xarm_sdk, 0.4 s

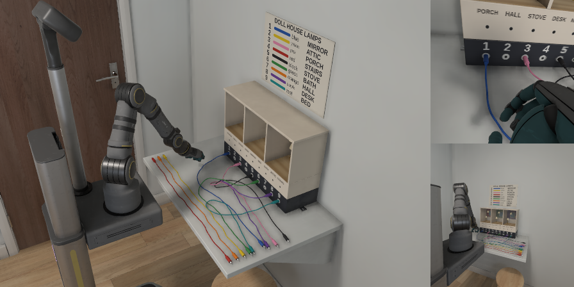R 451 212 65, 11 54 -83, 86 -48 -20, 8, tips 15 25 91, 15 54 92, 6 36 62. Base. Camera -234 -1272 1189, 40 74 -54, 88 -47 0
arm.set_servo_cartesian([451.0, 212.1, 65.4, -166.8, -31.3, 54.0])
arm.set_gripper_position(85)
arm.move_thumb(14.6, 24.5, 90.7)
arm.move_index(14.8, 54.4, 91.9)
arm.move_middle(5.5, 36.1, 61.7)
base.move(0.0, 0.0, 0.0)

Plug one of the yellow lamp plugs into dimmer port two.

arm.set_servo_cartesian([397.7, 296.7, 51.0, -166.5, -32.4, 73.8])
arm.set_gripper_position(87)
arm.move_thumb(14.5, 24.6, 90.7)
arm.move_index(14.8, 54.3, 91.9)
arm.move_middle(5.5, 36.1, 61.8)
base.move(0.0, 0.2, 0.0)
